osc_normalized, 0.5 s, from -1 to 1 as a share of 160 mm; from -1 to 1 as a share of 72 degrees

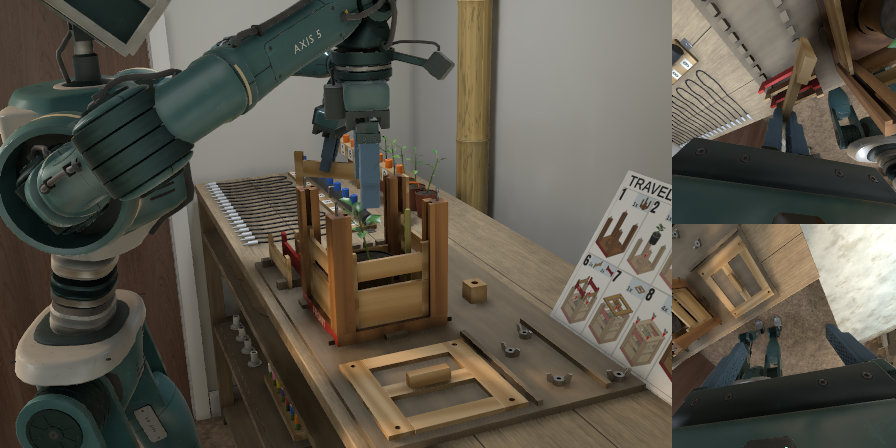R 423 -299 396, -1 0 -100, 0 -100 0, 110. L 381 342 249, -23 11 -97, -44 -90 0, 7. Base. Camera 375 -1131 638, 1 94 -33, 100 -3 -4

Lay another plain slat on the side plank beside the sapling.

[0.000, 0.000, 0.000, 0.000, 0.000, 0.000, -1.00, 0.128, -0.438, 0.289, 0.001, 0.004, 0.417, 0.99, 0.000, 0.000, 0.000]
